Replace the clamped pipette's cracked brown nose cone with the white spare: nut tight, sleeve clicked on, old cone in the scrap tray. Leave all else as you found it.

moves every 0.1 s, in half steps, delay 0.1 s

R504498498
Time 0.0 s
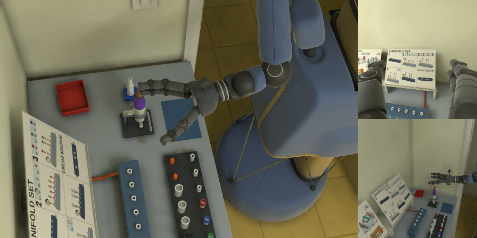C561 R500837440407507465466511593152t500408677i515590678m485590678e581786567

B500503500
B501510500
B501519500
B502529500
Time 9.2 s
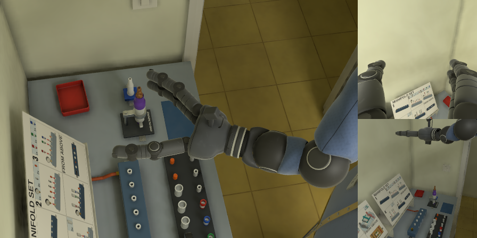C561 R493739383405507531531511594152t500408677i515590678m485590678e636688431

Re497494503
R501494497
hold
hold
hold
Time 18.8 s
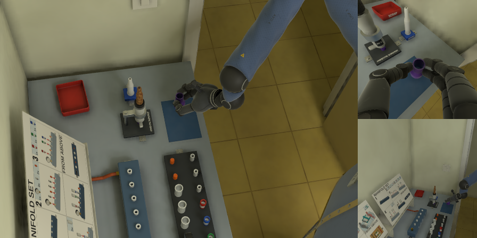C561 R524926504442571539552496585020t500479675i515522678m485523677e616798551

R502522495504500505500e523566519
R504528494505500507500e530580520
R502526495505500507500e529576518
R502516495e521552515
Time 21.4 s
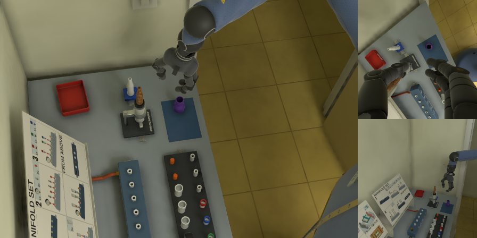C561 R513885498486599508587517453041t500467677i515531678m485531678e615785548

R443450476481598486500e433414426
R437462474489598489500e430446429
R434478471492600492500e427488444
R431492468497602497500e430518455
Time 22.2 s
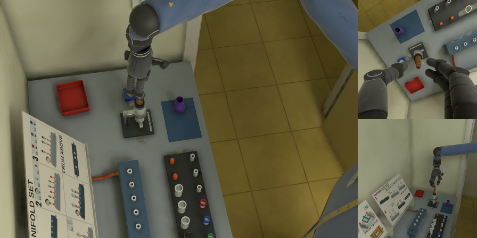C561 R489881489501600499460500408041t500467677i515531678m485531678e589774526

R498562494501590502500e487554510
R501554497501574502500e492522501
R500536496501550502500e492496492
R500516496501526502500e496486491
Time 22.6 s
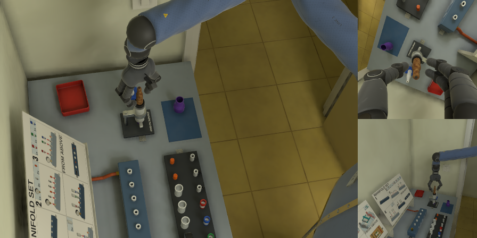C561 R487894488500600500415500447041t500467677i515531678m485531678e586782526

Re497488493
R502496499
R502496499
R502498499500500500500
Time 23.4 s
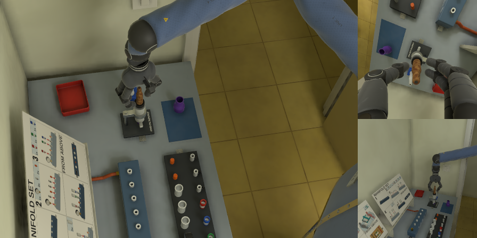C561 R487897488500600500412500453037t500470677i515529678m485529678e585779525

R504542498t500505500i500495500m500496500
R501524497t500505500i500495500m500496500
R501510497t500501500i500495500m500496500
Rt500499500i500495500m500496501
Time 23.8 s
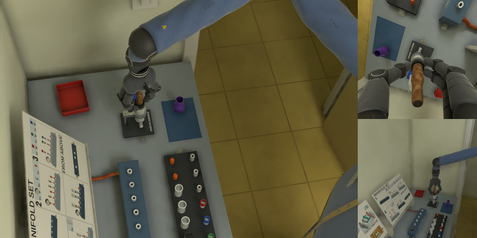C561 R488905488500600500412500453027t500474677i515523678m485525678e584780524

Ri500499500m500496501
Ri500501500m500495500
Rt500505499i500497499m500498499
Rt500518494i500488496m500490496
Rt500528488i500479492m500481492
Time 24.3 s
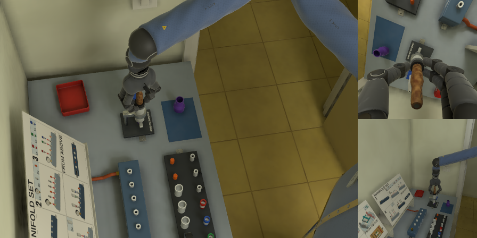C561 R488905488500600500412500453026t500473677i515521678m485521679e584781524

R501496497t500526489i500481493
R499496498500490500500t500521491i500485494m500484494
R499496498500468500500
R501496497500442500500t500522491i500484494m500483494e493486488
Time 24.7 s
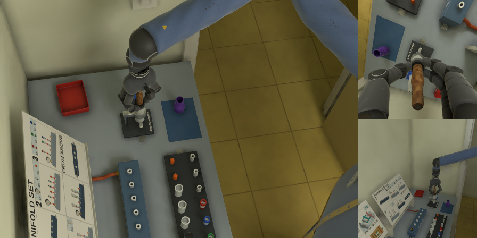C561 R488905488500600500413500451022t500476676i515519678m485521678e584781524

R499496498500418500500t500525489i500481492m500481492
R498496496500402500500t500529487i500478491m500478491e491470478
R500494496500396500500t500529486
R500494496500394500500
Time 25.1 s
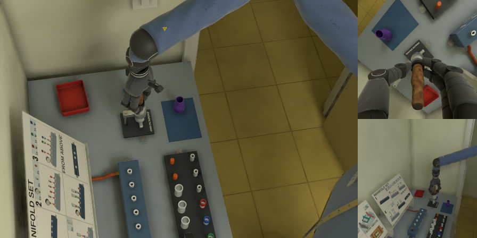C561 R488905488500600499451500413021t500476676i515519677m485520677e583775521

R500494496500394500500e491466473
R500494496501396502500
R500494496501396502500e490466470
R500494496500394500500
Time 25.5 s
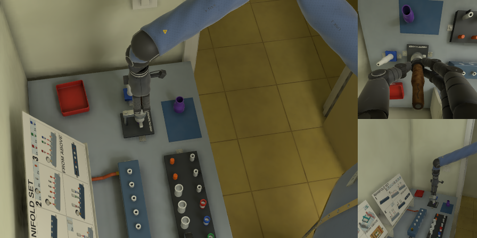C561 R488905489500600500526500403021t500476676i515518677m485520677e582767516

R500494496500394500500
R502496495500394500500e487468464
R502494495500394500500
R502494495500396500500
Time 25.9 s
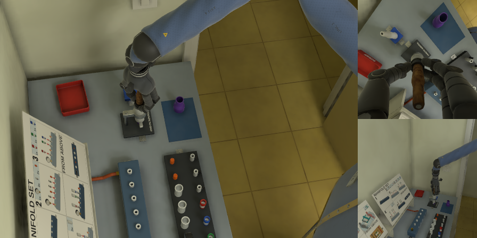C561 R488905489500600500587500450021t500476676i515518677m485520677e581759509

R502494495501398502500e488470460
R505496496501400502500
R505494496500404500500e490486476
R505496496500404500500e493502494
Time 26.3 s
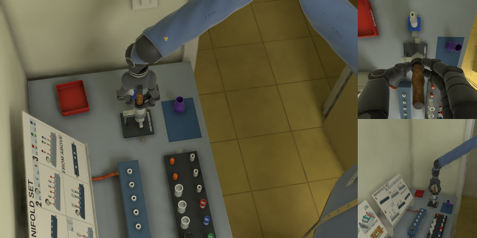C561 R487905488500600500597500523021t500476676i515518677m485520677e579752501

R505496496500404500500e496508502
R506494498500404500500e496508502
R506494498500404500500e494508502
R506496498500404500500e494508502
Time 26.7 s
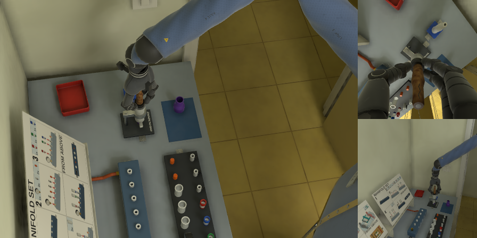C561 R487905488500600500559500581021t500476676i515518677m485520677e579751500

R504496498500404500500e494510502
R504494498500416500500e498516510
R504494498502432499500e500524522
R504496500501458497500
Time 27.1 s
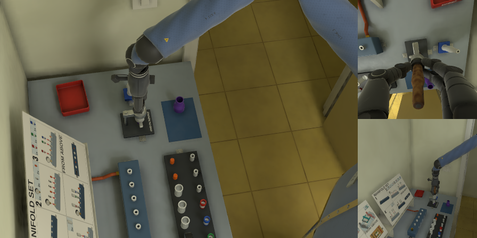C561 R487905488499600500495500600021t500476676i515519677m485520677e579751500

R504496500499484498500
R504494500500498500500
hold
Rt500526489i500481492m500480492e497514508
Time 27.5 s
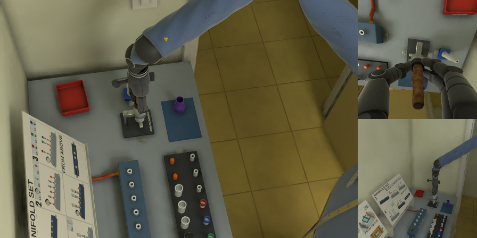C561 R487905488500600500475500597021t500476676i515519677m485520678e579752502

Rt500512496i500491497m500491497
R504496500t500499500i500501500m500501500e497520514
Rt500499500i500502500m500502500e497520514
R504496498500504500500t500498500i500503500m500503500
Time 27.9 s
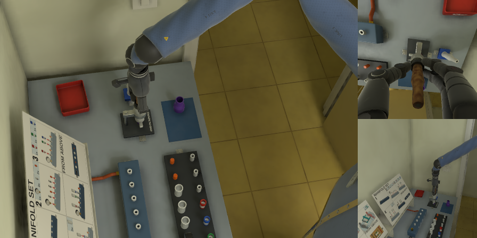C561 R487905488500600500475500597023t500474676i515519678m485521678e580754504

R504496498500520500500t500497500i500503500m500504500
R501498497500544500500t500495500i500508500m500506500
R501498497500570500500i500509500m500505500
R501500497500592500500t500499500i500506500
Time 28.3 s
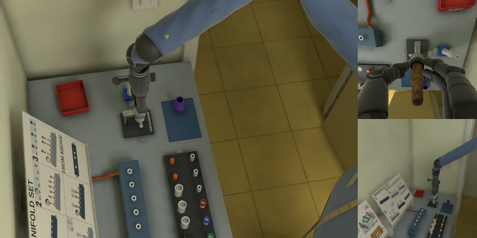C561 R488905488500600500491500600032t500470677i515524678m485526678e581756507

R499498498500602500500i500502500m500502500
R501498497500604500500e498542527
R501496497500604500500
R500498496500606500500
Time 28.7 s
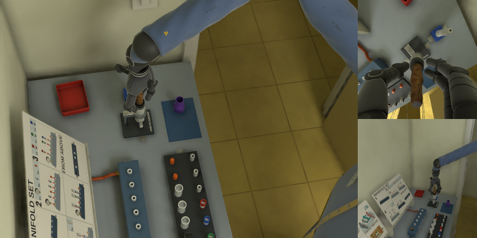C561 R488905489500600500559500581038t500469677i515530678m485529678e582764514

R500498496500606500500
R500498496502604499500e497542519
R501498497502604499500
R501498497500602500500
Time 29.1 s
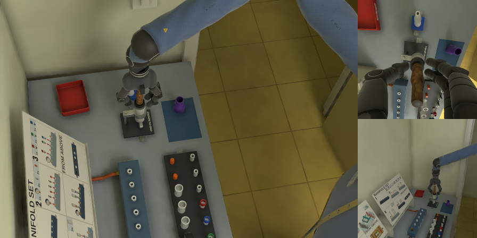C561 R488905488500600500599500516038t500469677i515530678m485529678e583772520

R501498497500600500500e498540516
R501498497500600500500
R500496496500600500500
R501498497500600500500e496536510
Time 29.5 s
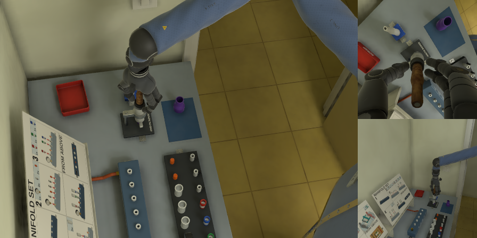C561 R488905488500600500583500444038t500469677i515530678m485529678e584780524

R501498497500600500500
R501498497500600500500
R501498497500600500500e494536507
R501498497500600500500
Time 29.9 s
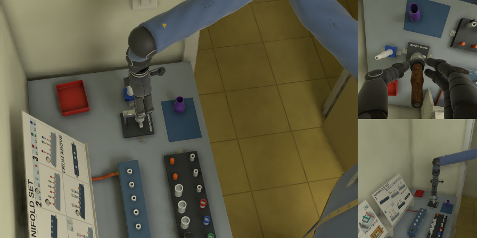C561 R488905488499600500523500403038t500469677i515530678m485529678e585787527

R500498496500600500500e495528504
R501498497499600498500
R500498496500600500500
R501498497500600500500
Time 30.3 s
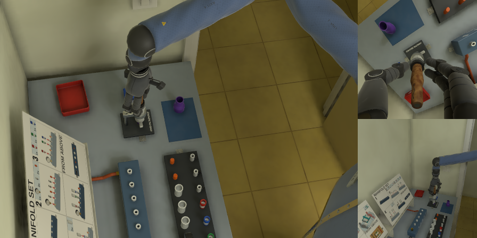C561 R488905488500600500451500413038t500469677i515530678m485529678e585792529

R501498497500600500500e497526503
R501496497500600500500
R500496496500596500500
R501500497500592500500e496516500
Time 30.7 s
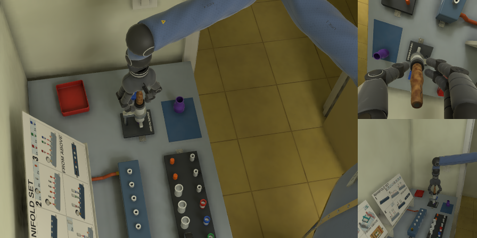C561 R487905488499600500405499469038t500469677i515530678m485529678e585798530

R499498498500580500500e492486490
R501496497500564500500e495466489
R503494497500540500500e496472491
R503496497500516500500
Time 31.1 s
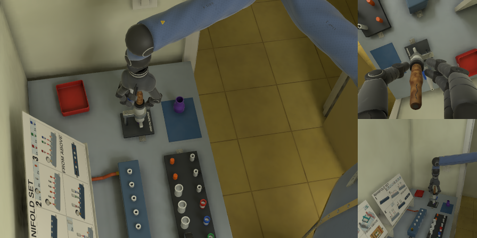C561 R487905488500600500404500528038t500469677i515530678m485529678e584796529

R501498497
R501500497500500500500
R501498497
Rt500502500i500499500m500499500
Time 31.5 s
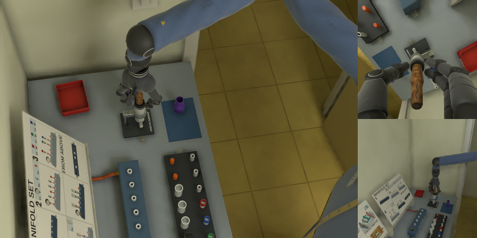C561 R488905488500600500406500535038t500469677i515530678m485529678e584794529

Rt500505500i500495500m500496500e496496495
Rt500505500
Rt500505500i500495500m500496500e495492493
Rt500500499i500495500m500496500
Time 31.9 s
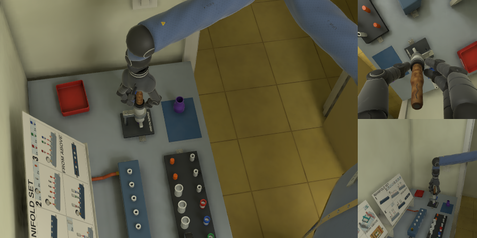C561 R488905488500600500406500535031t500473677i515527678m485527678e584793529

R499496498500498500500t500499500i500496500m500496500
Ri500496500m500496500
R501496497500498500500i500496500m500496500
R501496497500494500500i500495500m500496500
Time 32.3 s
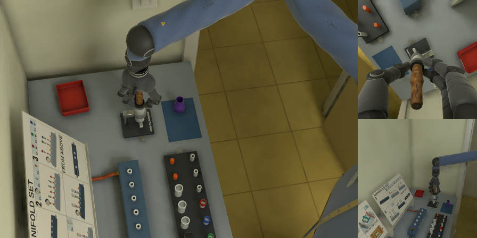C561 R487905488500600500406500534027t500472677i515522678m485522678e584792528

R501496497500480500500t500503499i500499499m500499499
R503498497500462500500t500515495i500491496m500491496
R503498497501436502500t500526490i500482493m500483493e497484493
R501496497501414502500t500530486i500477490m500478491
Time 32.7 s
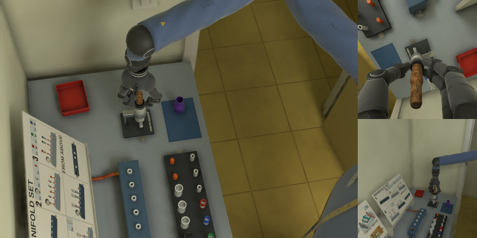C561 R488905489500600499402500519024t500474676i515520678m485520677e584791528

R501496497502404499500t500529487i500478491
R499496498500400500500i500477490m500478491e491474484
R499494498500400500500i500477491
R499494498500400500500
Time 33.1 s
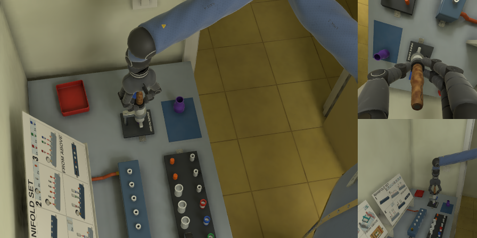C561 R488905489500600500412500453021t500476676i515519677m485519677e584785526

R499496498500400500500e492472482
R501496497500398500500
R501494497501398502500
R499496498500398500500e493468477
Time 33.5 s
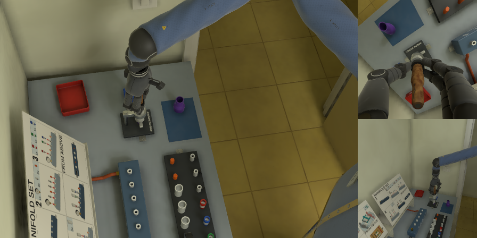C561 R488905489500600500467500406021t500476676i515519677m485519677e583778523

R501496497502396499500
R500494496503396501500
R501496497501394502500e492468475
R501496497500394500500
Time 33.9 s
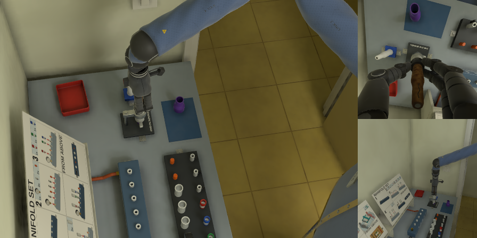C561 R488905488500600500542500409021t500475676i515519677m485519677e582770518

R501496497500396500500
R501494497500396500500e489468468
R501496497500394500500
R501496497501394502500
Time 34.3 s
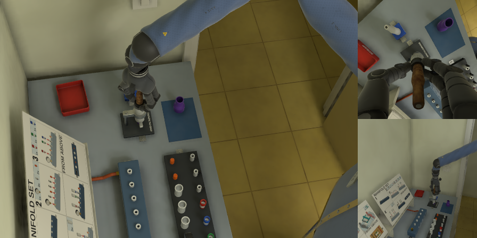C561 R487905488500600499593499464021t500476676i515519677m485519677e581762512

R502496499501394502500e488468462
R502496499500396500500
R502496499500400500500
R502494499500404500500e490486476
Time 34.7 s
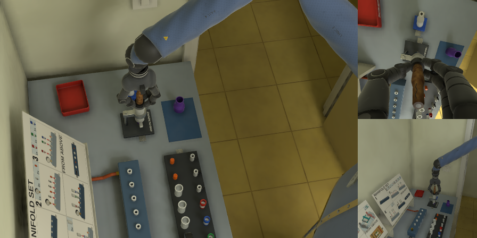C561 R487905488500600500591500541021t500475676i515519677m485519677e579754503

R502496499500404500500e494498490
R502496499500404500500e496506500
R502496499500404500500e496508502
R500496500500404500500e497508503
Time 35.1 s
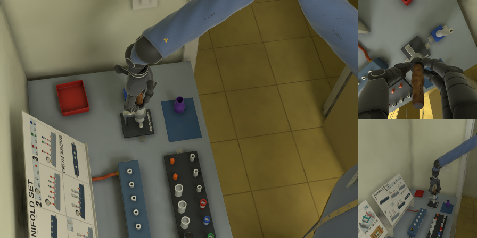C561 R488905488500600500542500591021t500475676i515519677m485519677e579751500

R500496500500418500500e498514512
R502496499500436500500e500522522
R502496499500462500500e501522519
R500496500500484500500
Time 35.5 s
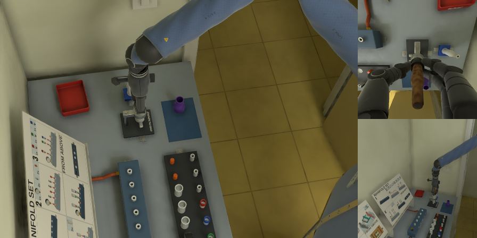C561 R488905488500600500483500598021t500475676i515519677m485519677e579752502

hold
hold
Rt500524490i500481492m500482493e498514510
Rt500510496i500492497m500492497e498520516
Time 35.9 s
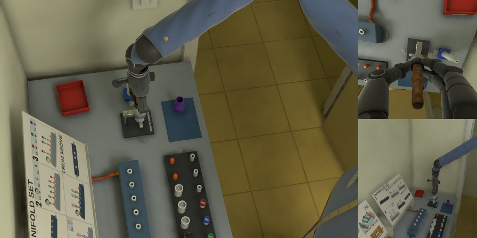C561 R488905488500600500475500597021t500475676i515519677m485519677e579753502

Rt500499500i500501500m500501500
R502496499500508500500t500499500i500502500m500502500
R501496497500528500500t500498500i500503500m500503500
R501496497500550500500t500498500i500504500m500504500
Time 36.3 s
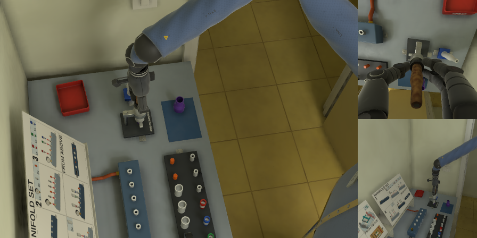C561 R488905489500600500477500597026t500472676i515520678m485520677e580755505

R501498497500576500500t500496500i500508500m500507500
R501498497500596500500t500496500m500506501
R500498496502604499500t500498500m500505501
R500498496502606499500t500501500
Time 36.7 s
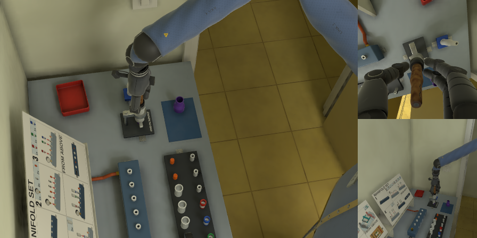C561 R488905489500600499529501596036t500468676i515527678m485527677e581761511

R500498496500606500500e500542526
R501498497500604500500
R501496497500604500500
R503498497502604499500
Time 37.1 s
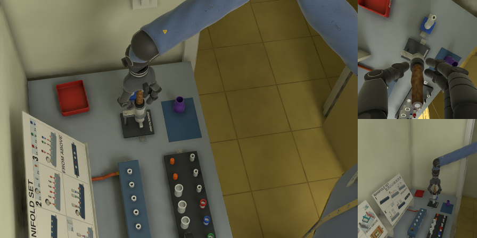C561 R487905489500600499588500547037t500469676i515529678m485529678e583769517

R501498497502604499500e499540518
R500498496500602500500
R500498496500600500500
R501498497502600499500e497538514
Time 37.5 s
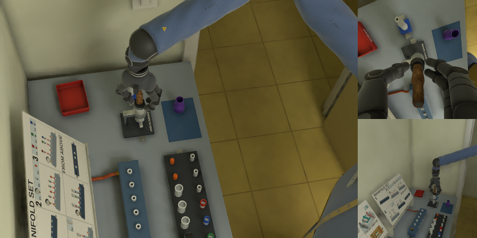C561 R487905488500600500596500473037t500469676i515529678m485529678e584777522

R501498497502600499500
R500498496500600500500e498534512
R501498497500600500500
R501496497500600500500
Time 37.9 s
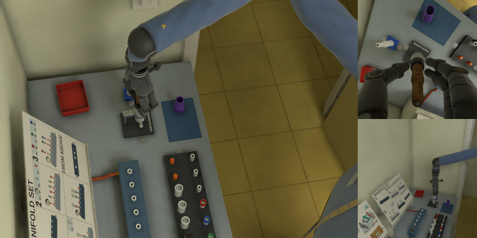C561 R487905488500600500552500415037t500469676i515529678m485529678e584784525

R501498497500600500500e497534508
R501500497500600500500
R500496496500600500500
R503498497500600500500e496532506
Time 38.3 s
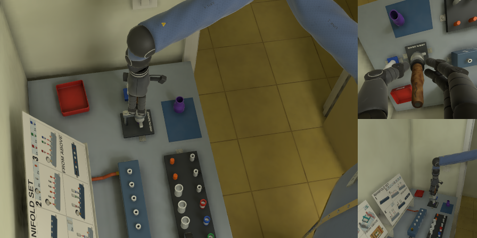C561 R487905489500600500481500402037t500469676i515529678m485529678e584790528

R501498497502602499500
R501496497500602500500
R501498497500600500500e498532505
R501498497500598500500
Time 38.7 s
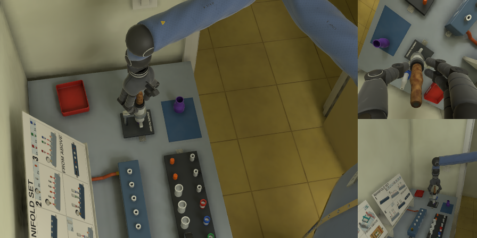C561 R488905488500600500419500442037t500469676i515529678m485529678e585796530

R502498495500594500500e496524502
R501498497500588500500e497506499
R501496497500574500500e494476490
R501496497500558500500e495462487
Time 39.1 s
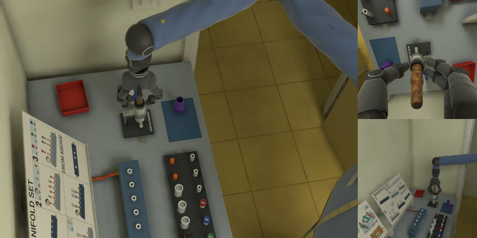C561 R488905488500600500400500507037t500469676i515529678m485529678e585799530

R501496497500534500500
hold
hold
hold
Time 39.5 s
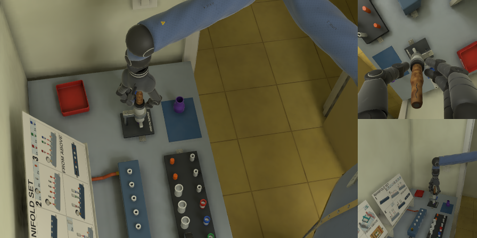C561 R488905488500600500406500535037t500469676i515529678m485529678e584794529

Rt500504500i500497500m500496500e495490493
Ri500496500m500495500
Rt500504500i500496500m500495500
Rt500499500i500496500m500495500
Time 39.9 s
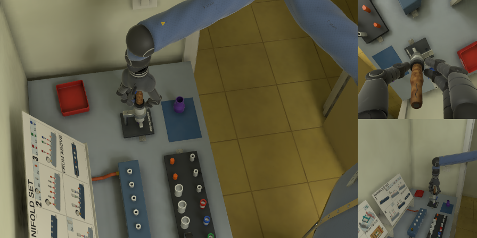C561 R488905489500600500406500534032t500472676i515527678m485526678e584792528

Rt500499500i500496500m500495500
R501496497500498500500i500496500m500495500
R501496497500496500500i500496500m500495500e496496495
R501496497500490500500i500496500m500500499
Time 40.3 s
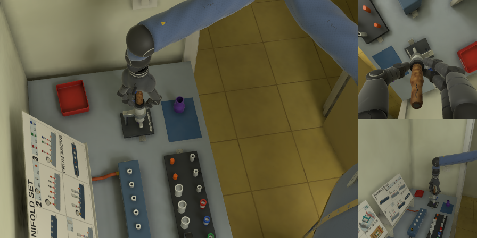C561 R488905489500600500406500534028t500471676i515522678m485521678e584792529

R501496497500474500500i500496500m500500499
R503498497500456500500t500505499i500497499m500495498
R503498497501430502500t500516495i500488496m500486496
R500498496500410500500t500525490i500481492m500479492e495478489
